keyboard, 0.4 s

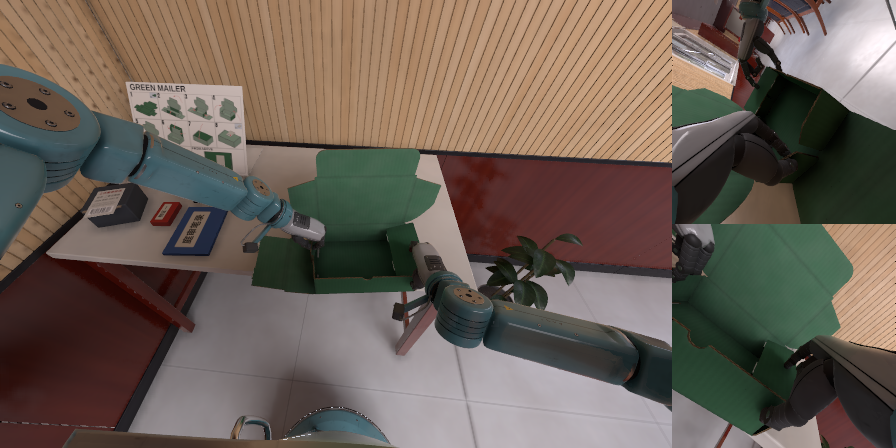R 184 507 308, 2 93 37, 6 -37 93, 44, tips 14 9 124, 15 92 125, 6 44 67. L -62 520 382, 1 97 23, -100 0 3, 0, tips 18 -41 123, 19 -53 124, 7 -45 62. Base. Head 3 49. Camera 1358, 0 75 66, 100 0 0

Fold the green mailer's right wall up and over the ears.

R> x14 thumb 0 -6 0 index 0 6 0 middle 0 1 -2 L> d12 r1 thumb -2 7 4 index -1 -7 4
